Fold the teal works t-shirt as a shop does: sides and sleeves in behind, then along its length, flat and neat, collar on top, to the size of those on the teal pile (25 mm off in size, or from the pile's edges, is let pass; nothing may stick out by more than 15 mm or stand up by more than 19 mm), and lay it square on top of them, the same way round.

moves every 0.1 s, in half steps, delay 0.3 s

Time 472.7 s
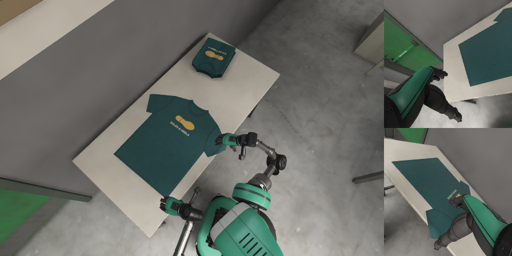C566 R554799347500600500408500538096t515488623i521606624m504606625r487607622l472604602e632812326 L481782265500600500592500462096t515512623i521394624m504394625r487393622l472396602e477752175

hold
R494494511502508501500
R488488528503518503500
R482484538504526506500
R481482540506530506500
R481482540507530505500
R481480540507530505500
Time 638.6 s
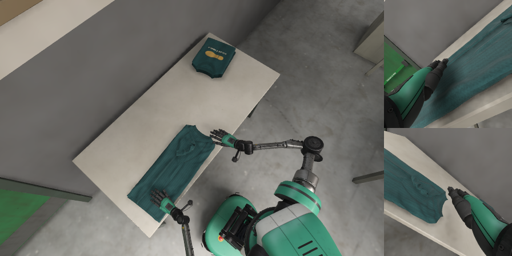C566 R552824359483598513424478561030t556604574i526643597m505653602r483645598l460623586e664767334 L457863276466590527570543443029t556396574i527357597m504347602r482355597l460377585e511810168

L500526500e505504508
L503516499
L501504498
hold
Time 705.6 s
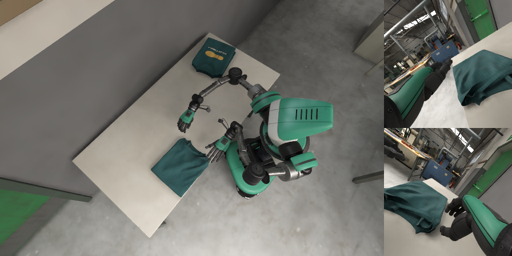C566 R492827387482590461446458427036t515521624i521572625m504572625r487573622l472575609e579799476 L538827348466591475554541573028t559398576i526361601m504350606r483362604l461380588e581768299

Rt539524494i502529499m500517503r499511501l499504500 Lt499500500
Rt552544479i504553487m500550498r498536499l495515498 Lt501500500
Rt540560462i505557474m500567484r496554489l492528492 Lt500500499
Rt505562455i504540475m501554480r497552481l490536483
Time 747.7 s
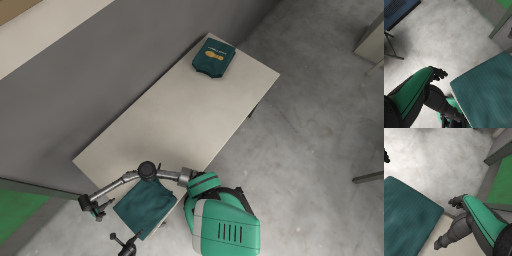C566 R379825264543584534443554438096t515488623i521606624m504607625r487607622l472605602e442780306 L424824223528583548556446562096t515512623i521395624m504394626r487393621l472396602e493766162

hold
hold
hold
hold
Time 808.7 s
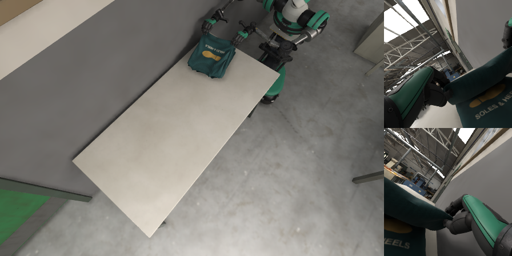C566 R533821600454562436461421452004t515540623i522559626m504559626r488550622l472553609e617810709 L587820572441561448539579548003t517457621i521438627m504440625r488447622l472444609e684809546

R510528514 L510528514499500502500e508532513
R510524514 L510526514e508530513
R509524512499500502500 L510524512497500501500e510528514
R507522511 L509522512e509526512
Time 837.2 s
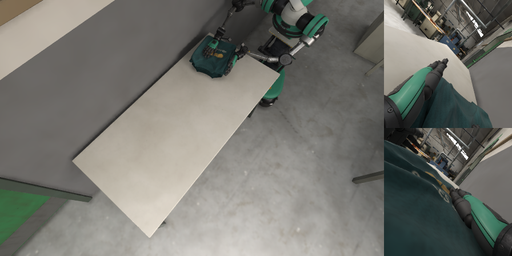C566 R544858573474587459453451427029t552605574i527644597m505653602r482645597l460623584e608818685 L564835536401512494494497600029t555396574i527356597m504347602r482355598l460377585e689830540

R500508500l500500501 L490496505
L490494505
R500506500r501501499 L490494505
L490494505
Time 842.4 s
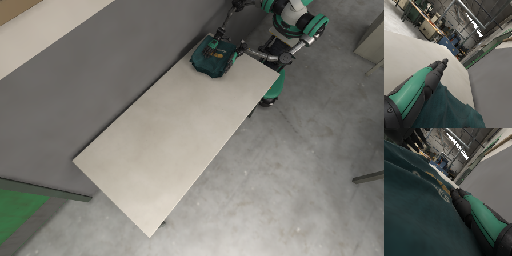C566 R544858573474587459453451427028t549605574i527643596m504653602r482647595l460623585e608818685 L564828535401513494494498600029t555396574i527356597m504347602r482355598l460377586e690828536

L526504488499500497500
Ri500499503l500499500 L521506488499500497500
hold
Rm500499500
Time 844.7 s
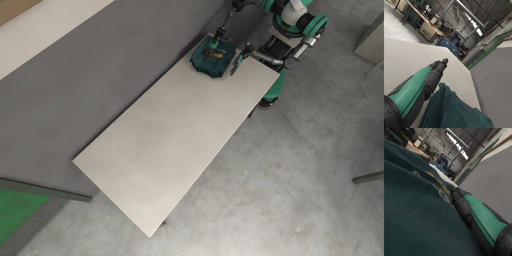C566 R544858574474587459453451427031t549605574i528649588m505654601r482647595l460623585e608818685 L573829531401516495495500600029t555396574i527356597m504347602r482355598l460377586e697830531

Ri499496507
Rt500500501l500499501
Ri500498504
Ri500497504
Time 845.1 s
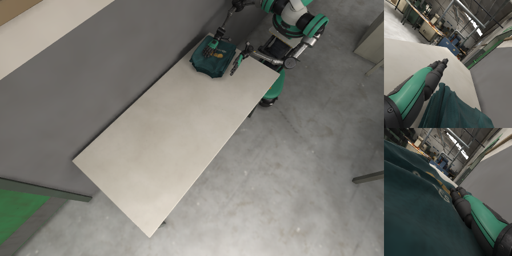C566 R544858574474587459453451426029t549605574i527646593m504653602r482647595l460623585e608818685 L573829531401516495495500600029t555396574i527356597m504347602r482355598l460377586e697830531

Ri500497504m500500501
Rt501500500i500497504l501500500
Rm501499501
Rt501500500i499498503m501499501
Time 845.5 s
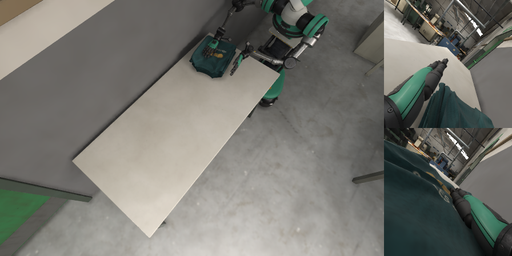C566 R544858573474587459453451426029t549605575i527644596m504654602r482647595l460623585e608818685 L573829531401516495495500600029t555396574i527356597m504347602r482355598l460377586e697830531

Rt501500500
Ri499498502
hold
hold
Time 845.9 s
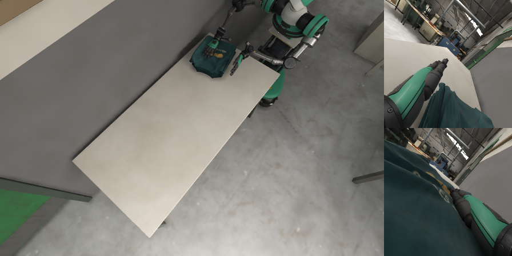C566 R544858573473587459453451427029t552605574i527644597m505654602r482647595l460623585e608818685 L573829531401516495495500600029t555396574i527356597m504347602r482355598l460377586e697830531

hold
Rt500499500 L500500500
hold
R500506500t501499500l500499501
R500492500503502499500t500500501i500498501m500499500
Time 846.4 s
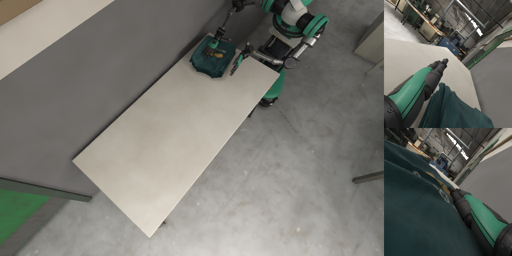C566 R544858573473587459453451427028t552605574i527643597m505654602r482647595l460623585e608818685 L573829531401516495495500600029t555396574i527356597m504347602r482355598l460377586e697830531

R498474499503504499500t498501500 L497502501
R497460497500504500500t498501500 L496502501
R497452497500504500500t502500500i499500500m500501500l500501500
R497454497500504500500t505499500i500501500m500501500 L497500501501500503500
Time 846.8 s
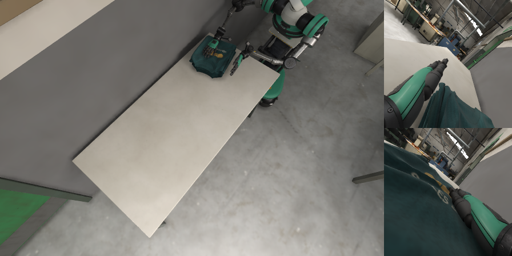C566 R544856573474588460452452427027t552605575i527642598m505652602r482647595l460622586e607817685 L573829531401516495494500600029t555396574i527356597m504347602r482355598l460377586e697830531

R493460495499504496500 L497502503
R490466492495504490500i500501499l500500499 L497504503
R489470490491504484500t502499500i500501499l499501498 L497504503502500501500
R488472487490504481500 L495504502
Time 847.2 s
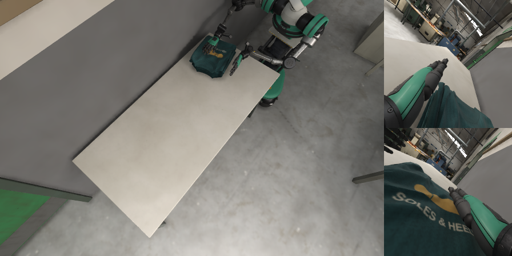C566 R543847573474588460449452428029t555604574i527643598m505653602r482647595l460623585e606816685 L572830531401515495495500600029t555396574i527356597m504347602r482355598l460377586e697830532

R485472484490506480500t501500500l500502498 L495502502
R481474481488506479500t499500500 L495502502501500503500
R480476478488506479500 L495502502
R479478475488504479500t498501500l499501498 L495504502
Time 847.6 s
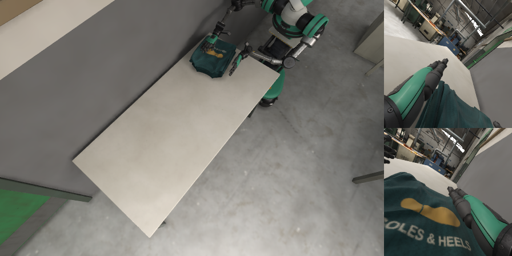C566 R541841570484588455441455433030t557603574i527644597m505653602r482647595l460622586e604815681 L571830532401515495495499600029t555396574i527356597m504347602r482355598l460377586e696831533

R477478475488504479500t499501500 L495502502
R477480477488506479500t501500500 L495504502
R477484477488506479500t498501500l500501499 L495504502
R477486477487506478500t499500500 L495504502502498501500
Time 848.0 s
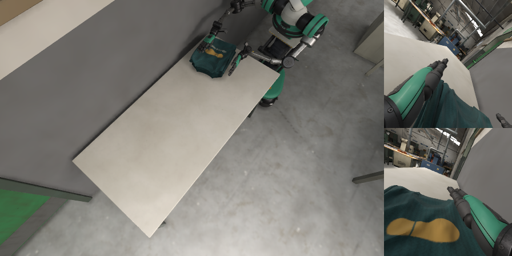C566 R537836564496586448432460439030t556604574i527644597m505653602r482647595l460623586e602816674 L570831532401514495495498600029t555396574i527356597m504347602r482355598l460377586e695831534

R476488479487506478500t499500500l500501499 L495502502
R476492483487506476500t502499500l500501498 L495504502
R477492487487506476500t501500500 L495504502
R474492491485508476500 L495504502499500502500
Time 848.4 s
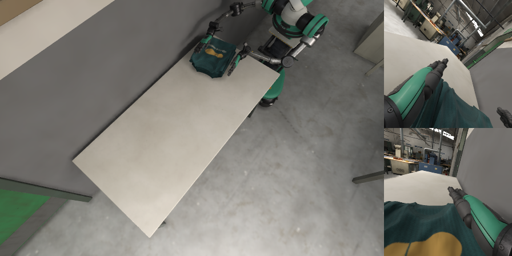C566 R532833559508580441423467445029t555604574i527644597m505653602r482647595l460623585e600816665 L569832532401513494494497600029t555396574i527356597m504347602r482355598l460377586e694831535

R471494492485508476500l500501499 L493502502
R471496492485506476500 L493504502
R473496492485506476500t501500500l500502498 L495502502
R476498496485508476500l500502498 L495502502
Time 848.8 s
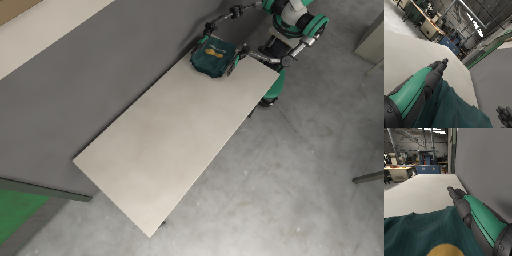C566 R527831556520570432415478453030t556604574i527644597m505653602r482647595l460622586e599816658 L567833533401512494494498600029t555396574i527356597m504347602r482355598l460377586e693831536

R478498496487508478500 L495502502
R482502498488506481500 L495504502e494492500
R487508500489504483500t499500500 L495504502
R489518500490504486500l500499500 L494502500
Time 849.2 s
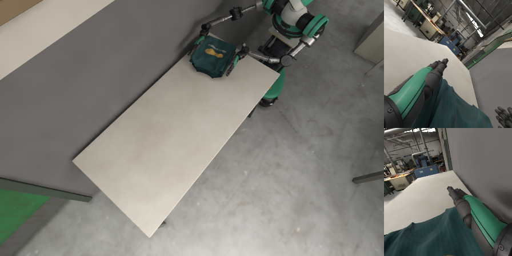C566 R522830555527560425410488458030t557604574i527644597m505653602r482647595l460624584e599815651 L566834533401512494494497600029t555396574i527356597m504347602r482355598l460377586e692830537

R492526499491504488500 L496502501
R494532500493504489500l500499501 L496502501502500501500
R496534501495502492500 L497504501
R497520501498502495500 L497502501
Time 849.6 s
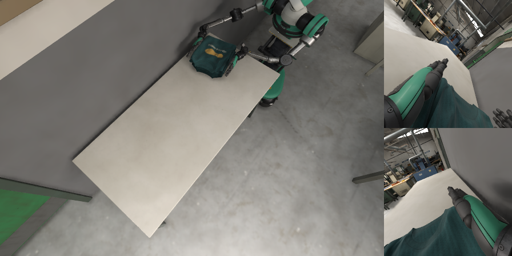C566 R520834554531551420408495461030t556604574i527644597m505653602r482647595l460623584e599815646 L565834533401512494494498600029t555396574i527356597m504347602r482355598l460377586e690829538

R500508500
hold
hold
hold
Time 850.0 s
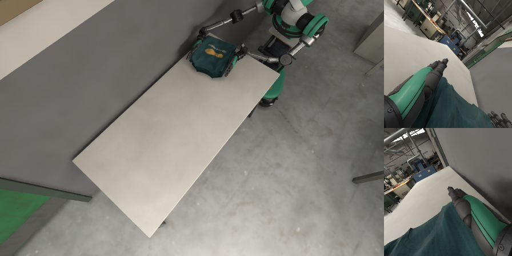C566 R519838554533547418407499462030t556604574i527644597m505653602r482647595l460623585e600816644 L564835534401512494494497600029t555396574i527356597m504347602r482355598l460377586e690829538

hold
R502498501 L499500502
R504496499497498501500 L497498503
R509494499496496501500 L494498504
R509494499496496501500 L492498505
R509494499496496501500 L492498505
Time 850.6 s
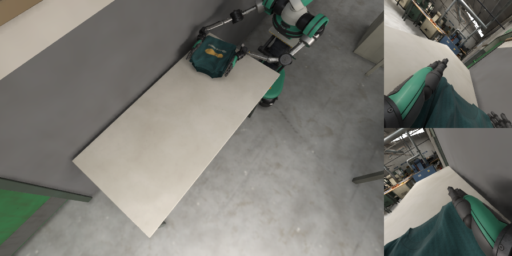C566 R520838554533547418407498462030t556604574i527644597m505653602r482647595l460623585e600816644 L564835534401512494494497600029t555396574i527356597m504347602r482355598l460377586e690829539

R511494500496496501500 L491496507499502502500
R511494498496496501500 L491496507
R509494499496496501500 L492496505498500499500
R510494497496494501500 L492494505
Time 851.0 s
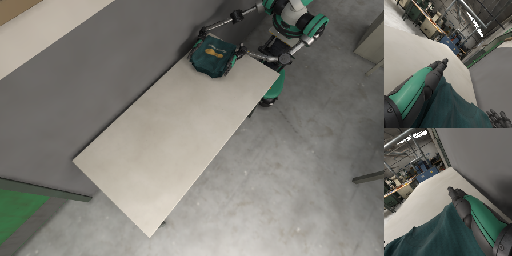C566 R522837554535545418409496459030t556604574i527644597m505653602r482647595l460623585e601817645 L562834535401512495494497600029t555396574i527356597m504347602r482355598l460377586e688828540

R510496497496494499500 L490494505
R510496497496496499500 L490496505
R509496499496498501500 L492494505
R508496501496498501500 L494492506
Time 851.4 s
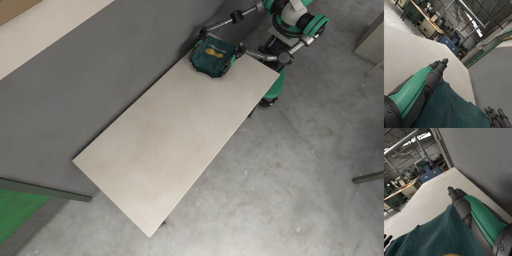C566 R524836553538542418410495456030t556604574i527644597m505653602r482647595l460623585e601818645 L560834536401512495494498600029t555396574i527356597m504347602r482355598l460377586e686827542

R506498500498496499500 L494492506
R507498498498496499500 L492492504
R508496496496496499500 L492492504
R509498499496496499500 L492492504
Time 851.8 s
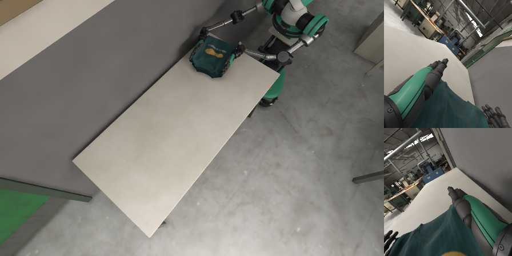C566 R526835553540540417411494454030t556604574i527644597m505653602r482647595l460623585e601819645 L558832537401512495494498600029t555396574i527356597m504347602r482355598l460377586e684826544

R509496499 L492492505
R510498497498498499500 L492492505
R510498497496496499500 L494494504
R510498497 L494496504
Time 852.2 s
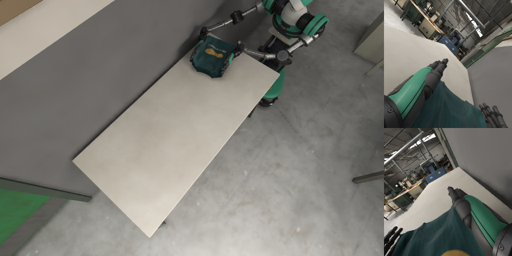C566 R527835553542538418412494452030t556604574i527644597m505653602r482647595l460623585e602819645 L556831538401512495494498600029t555396574i527356597m504347602r482355598l460377585e683825545

R508498496498498499500 L492496504
R508498496498498499500 L492496504
R509498499498496499500 L495496502
R507498498
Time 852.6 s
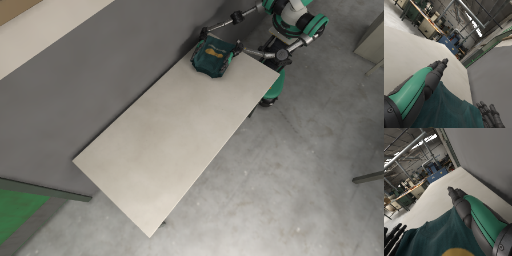C566 R529834552544536418413493451030t556604574i527644597m505653602r482647595l460623585e602820645 L555830539401512495494498600029t555396574i527356597m504347602r482355598l460377586e681824547

hold
L500498500
Rl499499501
hold
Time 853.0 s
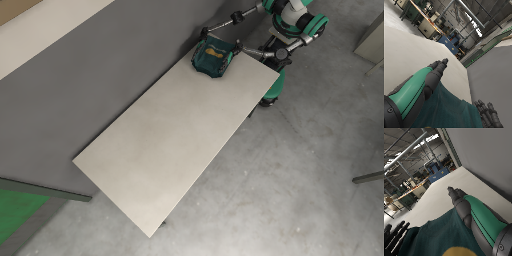C566 R530834552545536418414493450030t556604574i527644597m505653602r482647595l460623585e602820645 L554830539401512495494498600029t555396574i527356597m504347602r482355598l460377586e681823547

hold
hold
hold
hold
Rl501500500
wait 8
R495498502500502500500l499499501 L508498496
R488498504502504501500 L513496492e510502478
R483496505504506501500 L519496490e513500471
R483494505504506501500l500501500 L521496488e515500471
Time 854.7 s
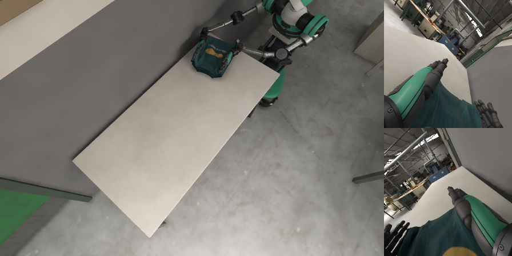C566 R530834552545536418414493450030t556604574i527644597m505653602r482647595l460623585e602820645 L554829539401512494494498600029t555396574i527356597m504347602r482355598l460377586e681823547

R483492507504506501500 L521496488501500498500e519508477
R485492507504508501500 L522494491499502496500e519514481
R487490506506508500500 L522490491500502494500
R487486506506506500500 L522486491500502494500
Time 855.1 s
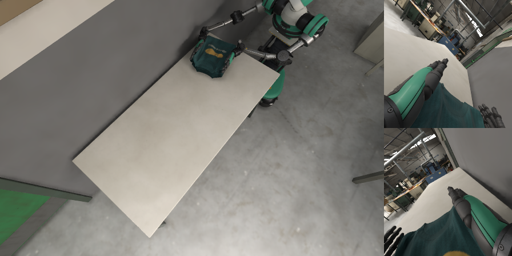C566 R526833553541538417412494453030t556604574i527644597m505653602r482647595l460623585e601818645 L558829537401513494494497600029t555396574i527356597m504347602r482355598l460377586e684824541

R490480505504504499500l500500499 L522484493501502492500
R492478505505504498500 L519480494501502492500
R492474504507504498500l501500500e491482512 L518478496501502492500
R494476504506504500500e491484514 L518476498501504492500
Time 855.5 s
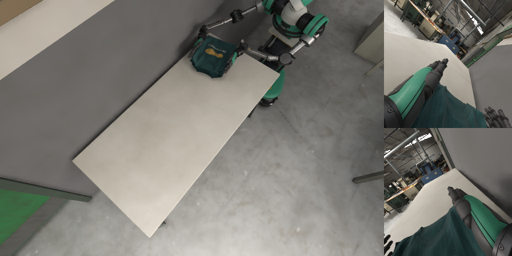C566 R523831554537541417410496457030t556604574i527644597m505653602r482647595l460623585e600817646 L563827535402518496496497600029t555396574i527356597m504347602r482355598l460377586e688826537

R497476503504504499500 L518478498501502492500
R499478502 L513480500500502494500
R499486502502502501500l499500500 L508488501
hold
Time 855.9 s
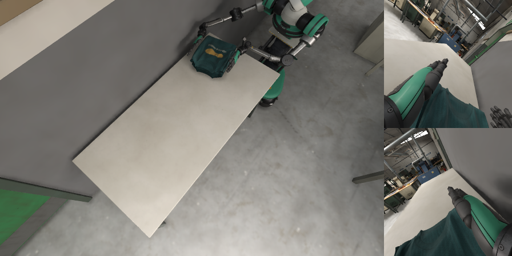C566 R522826555535545418408498460030t556604574i527644597m505653602r482647595l461623585e599814649 L567822535403524498497497600029t555396574i527356597m504347602r482355598l460377586e691825533

hold
hold
R506498500502498505500 L508500501496506494500
R513498498506496513500 L516502502491512490500
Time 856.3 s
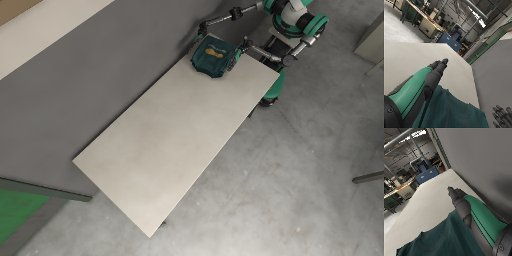C566 R521824555534545418408498461030t556604574i527644597m505653602r482647595l460623585e598813649 L568821535403525499498497600029t555396574i527356597m504347602r482355598l460377586e691825532

R519498500509496516500 L523502500488514487500
R519498500510496519500 L523504500486516486500e526490465
R521498501510494519500 L523504500486518484500
R521500501510494520500 L525504501485520484500
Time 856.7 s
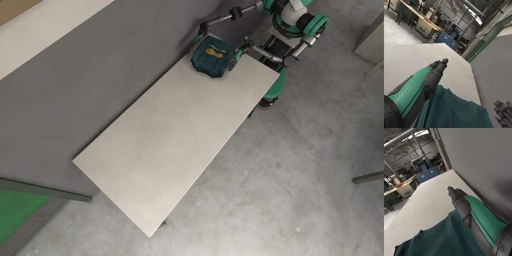C566 R523825555532551420409493459030t556604574i527644597m505653602r482647595l460623585e599814652 L571821535405531503504502600029t555396574i527356597m504347602r482355598l460377586e694825529

R521500501512494521500 L525504501485520484500
R522502504513494524500 L526504499483520481500
R524504504513492524500 L526504499483522481500
R521504506513492524500 L527506497483522481500
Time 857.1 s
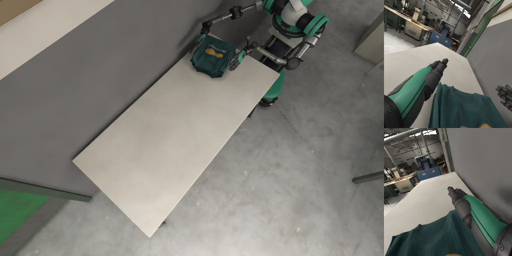C566 R527825556527561426413483454030t556604574i527644597m505653602r482647595l460623585e599815657 L576823536410543512519512597029t555396574i527356597m504347602r482355598l460377586e700822521

R519504507513494524500 L527508497481524481500e527470465
R517504511512494526500 L525508494481524481500e527466467
R519506513513494524500 L524508494482524479500e525466471
R516508514512494521500 L524510492480524478500e522466474
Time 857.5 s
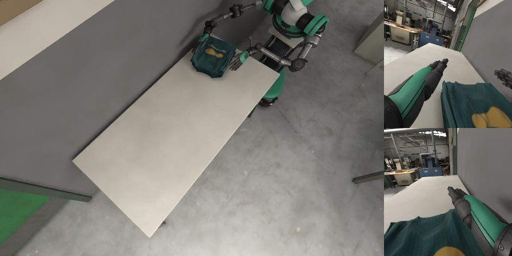C566 R531826557518572433419473448030t556604574i527644597m505653602r482647595l460623585e599816662 L582825535420557519536520591029t555396574i527356597m504347602r482355598l460377586e706818514

R515510518512494521500 L524510492477524481500e522466474
R516512521512496521500 L523512489476526483500
R517514523512496521500 L524512487476526485500
R518516526512496521500 L524512485475526487500
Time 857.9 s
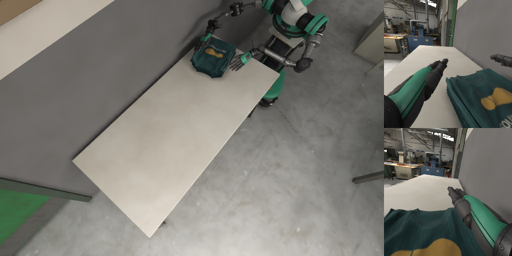C566 R534828561508580441427464442030t556604574i527644597m505653602r482647595l460623585e600815668 L588828534433571523555526579029t555396574i527356597m504347602r482355598l460377586e711811508

R518518526512496521500 L525514484474524489500
R519520524512496521500 L526514482474524491500
R517522523512496521500 L523514483474526491500
R515524523510496520500 L521514482474526489500
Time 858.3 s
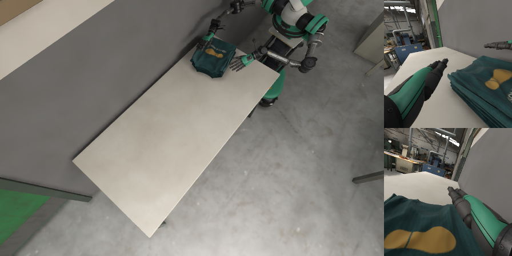C566 R537832566496585448435458437030t556604574i527644597m505653602r482647595l460623585e602815676 L593831531445581520571533562029t555396574i527356597m504347602r482355598l460377586e717805504

R514524520510496519500 L519516483476524489500
R514526516510496519500 L516518486476522489500
R512528513510496519500e506494519 L511520487476522491500
R512528509508496518500 L508522490477522492500e499474496
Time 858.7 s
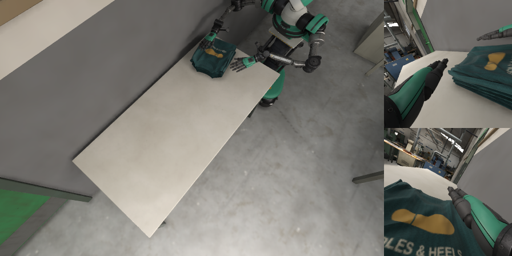C566 R540837571484587454443453432030t556604574i527644597m505653602r482647595l460623585e604814682 L598835527455588513584537541029t555396574i527356597m504347602r482355598l460377586e721800502

R510530508506498513500 L505522493479520493500
R509534503504498506500 L501522496481518493500
R508540503 L501526498485518495500
R508544501500498500500 L499528497488516498500
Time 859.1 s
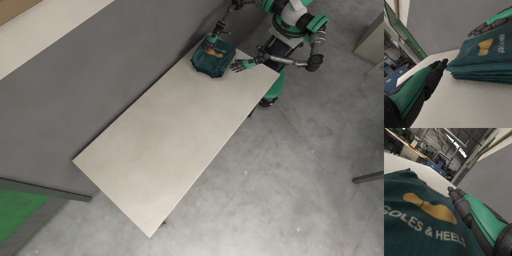C566 R542844574474587459451451428030t556604574i527644597m505653602r482647595l460623585e606814686 L600840525462593504591536518029t555396574i527356597m504347602r482355598l460377586e722795501

R509546499500498500500 L498530499490514498500
R509540499 L498528499492512499500
R506524500 L500516500496508501500
hold
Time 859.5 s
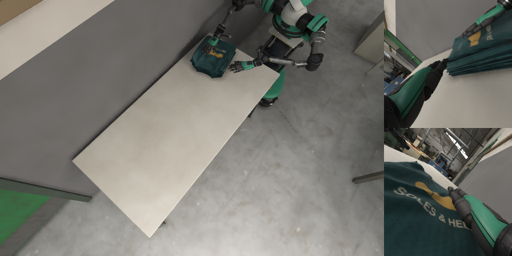C566 R544852574474587459452452427030t556604574i527644597m505653602r482647595l460623585e607817686 L600846524464593500593535506029t555396574i527356597m504347602r482355598l460377586e720795501

hold
R500498500
L500500500
hold
